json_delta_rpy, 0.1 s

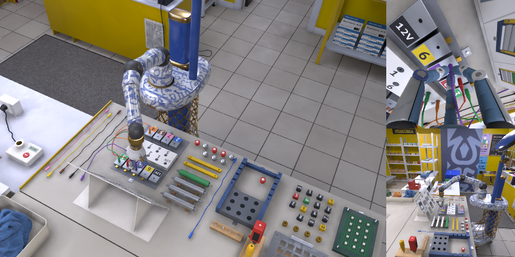R 629 216 902, 4 -5 -100, 53 -85 6, 7, tips 0 -12 146, 10 6 146, -10 6 146. Base. Camera 1516 964 2382, -62 -31 -72, -49 87 4

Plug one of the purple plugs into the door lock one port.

{"arm": {"position": {"x": -2.0, "y": 2.5, "z": 9.3}, "grip": 0.11}}
